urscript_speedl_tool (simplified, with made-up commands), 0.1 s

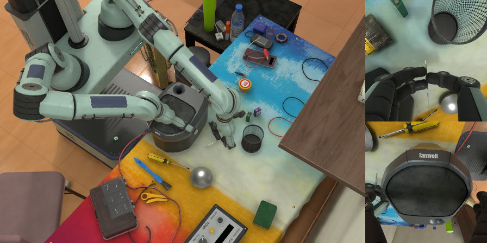R -112 1515 812, 25 91 34, -81 0 58, 152, tips 0 -118 157, 15 119 160, -15 119 160. L 87 1600 752, -1 100 -3, 46 -3 -89, 0, tips 0 11 158, 15 -7 159, -15 -7 160. Camera 2341, -4 89 46, 100 4 0

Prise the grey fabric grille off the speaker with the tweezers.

right: speedl(in_tool([0.000, 0.000, 0.000, 0.00, 0.00, 0.00]), a=5)
right: rq_move(0)
right: set_thumb([0.000, 0.000, 0.000])
right: set_index([0.000, 0.000, 0.000])
right: set_middle([0.000, 0.000, 0.000])
left: speedl(in_tool([0.021, -0.042, -0.167, -0.07, -0.23, -0.61]), a=5)
left: rq_move(255)
left: set_thumb([0.000, 0.000, 0.000])
left: set_index([0.000, 0.000, 0.000])
left: set_middle([0.000, 0.000, 0.000])
